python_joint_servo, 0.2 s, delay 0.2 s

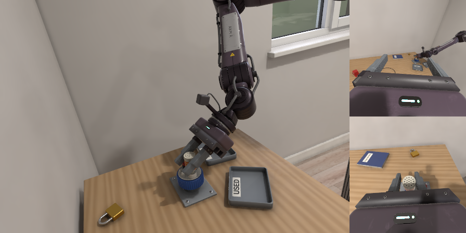R joints 76 93 -119 107 4 -49 -67, 462 -570 98, 62 -56 -55, -67 -74 0, 36. L joints 31 59 -25 119 -36 27 -108, 482 59 393, 22 -97 -7, -97 -23 8, 110. Torso joints 811. Camera 859 -360 437, -80 -43 -42, -41 90 -15
right.servo_j([1.319, 1.617, -2.083, 1.873, 0.076, -0.860, -1.165])
right.gripper.move(0.036)
left.servo_j([0.546, 1.029, -0.438, 2.070, -0.631, 0.471, -1.885])
left.gripper.move(0.110)
torso.move(0.811)

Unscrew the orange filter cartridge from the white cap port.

right.servo_j([1.341, 1.559, -2.035, 1.850, -0.203, -1.024, -0.849])
left.servo_j([0.544, 1.030, -0.437, 2.075, -0.629, 0.469, -1.883])
